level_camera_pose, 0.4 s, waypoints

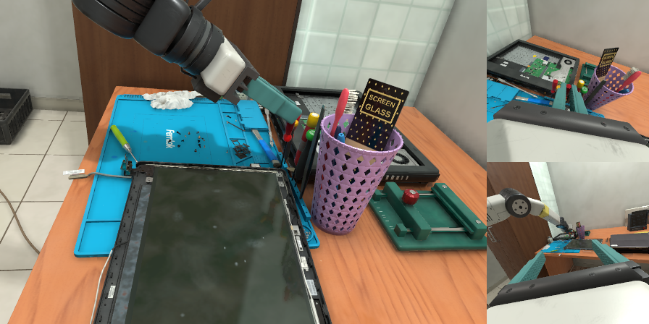R -541 86 94, 83 7 55, 55 -1 -84, 110. L 90 219 492, 82 53 22, 26 0 -97, 11. Camera 343, 6 54 84, 99 -12 0
R365522274583507555555499416110 L522555373582553522526500403011

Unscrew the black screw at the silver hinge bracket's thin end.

L522555374581554476471500404000
